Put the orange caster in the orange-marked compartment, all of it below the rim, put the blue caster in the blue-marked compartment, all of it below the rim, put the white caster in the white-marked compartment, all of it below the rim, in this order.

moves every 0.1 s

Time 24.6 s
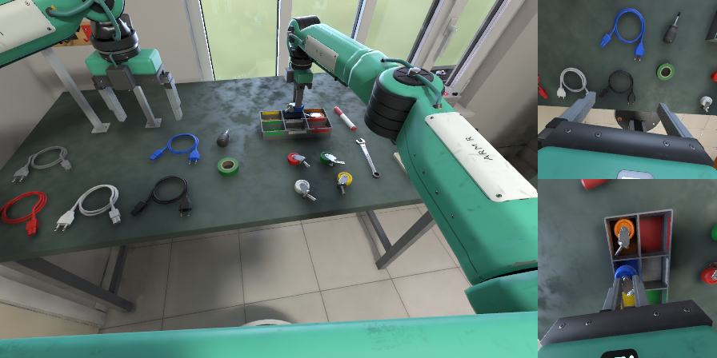C549 R526609427500600500518500402020e560554339 L438574357500600500600500505110e368537299

R501502497
R502506497
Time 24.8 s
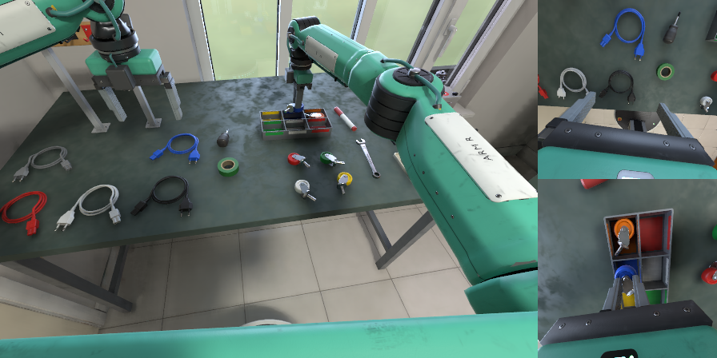C549 R527610427500600500518500402020e560554339 L438574357500600500600500505110e368537299

R502508498
R502508498
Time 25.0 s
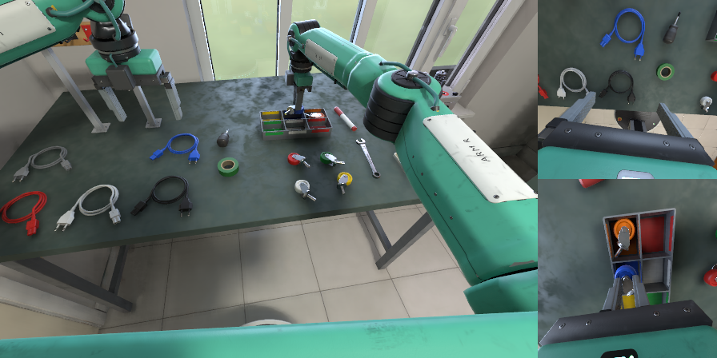C549 R527612427500600500518500402020e559555339 L438574357500600500600500505110e368537298

R501509497
R501511497
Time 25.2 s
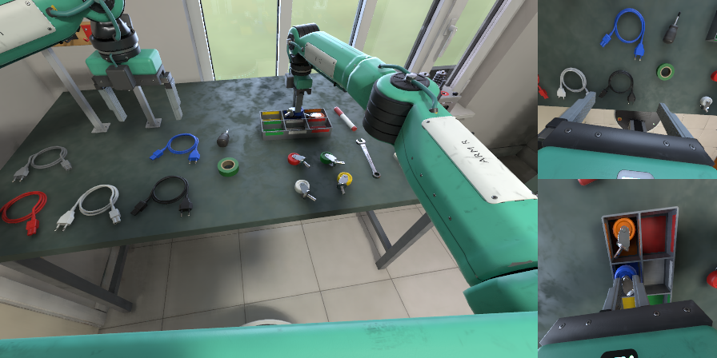C549 R527614427500600500518500402020e560556339 L438574357500600500600500505110e368537299

R501513497
R501514497
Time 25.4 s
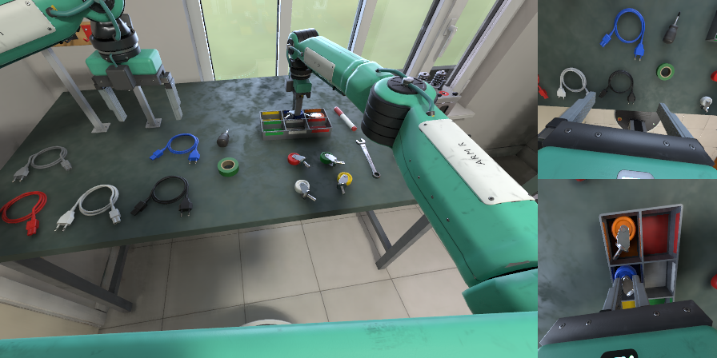C549 R527618427500600500518500402020e559558339 L438574357500600500600500505110e368537299

R502512497
R501509497
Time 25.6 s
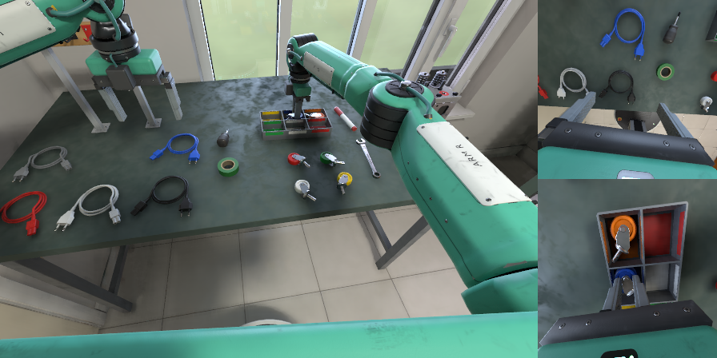C549 R527620427500600500518500402020e559559339 L438574357500600500600500505110e368537298

R501505497
hold
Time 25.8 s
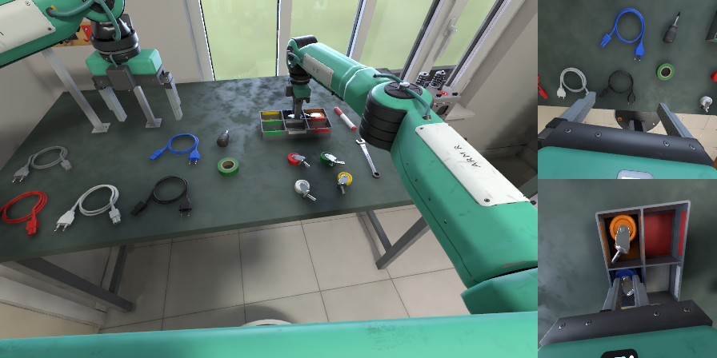C549 R527621427500600500518500402020e559560339 L438574357500600500600500505110e368537299

hold
hold
R501501497500499500510
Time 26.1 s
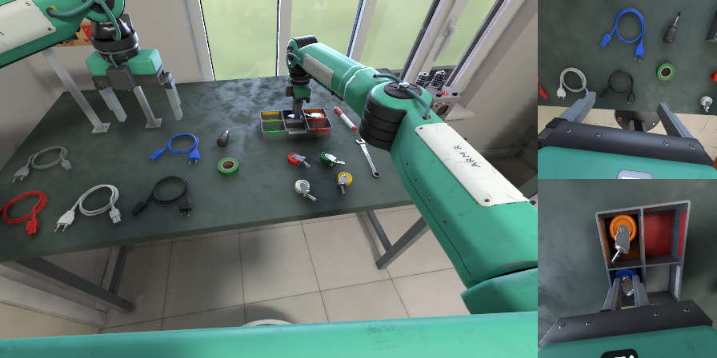C549 R527621427500600500518500402020e559560339 L438574357500600500600500505110e368537299

R501501497500499500503
R501496497500500500500
